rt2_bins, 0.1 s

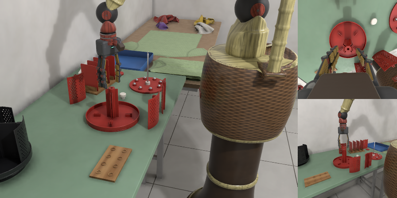R 589 74 182, 0 0 -100, -68 -73 0, 64. Base. Camera 376 1228 699, 4 -89 -46, -100 -5 1

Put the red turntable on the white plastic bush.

0 128 128 124 128 128 128 131 128 128 128
